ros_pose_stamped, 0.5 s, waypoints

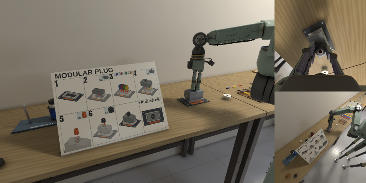R 616 -34 96, 0 0 -100, 90 -43 0, 32. Base. Camera -14 495 390, 88 -26 -38, -30 -95 -5
pose: {position: {x: 0.6161, y: -0.0336, z: 0.0961}, orientation: {x: 0.846, y: 0.533, z: 0.001, w: 0.000}}
gripper: {position: 0.0320}
base: {forward: 0.0000, left: 0.0000, turn_left: 0.000}

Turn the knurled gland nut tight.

pose: {position: {x: 0.6162, y: -0.0346, z: 0.0943}, orientation: {x: 0.811, y: 0.586, z: 0.000, w: 0.000}}
gripper: {position: 0.0470}
base: {forward: 0.0000, left: -0.0001, turn_left: 0.000}
